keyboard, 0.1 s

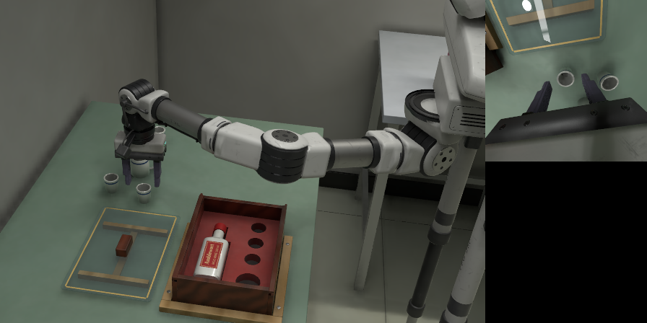R -194 931 1237, 1 100 -1, -100 1 7, 58. Base. Camera 993, 3 57 82, 100 -5 0

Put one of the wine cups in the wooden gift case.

> f7
